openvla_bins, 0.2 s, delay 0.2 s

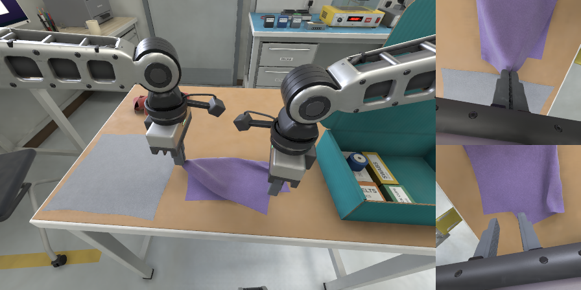R 118 79 392, 0 70 71, 25 -69 68, 29. L -86 30 416, 0 69 72, -14 71 -69, 2. Base. Head -3 46. Camera 392, 0 -70 -72

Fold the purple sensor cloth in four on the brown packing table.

124 137 130 128 134 133 84 128 128 128 128 128 128 9 128 128 128 128 128
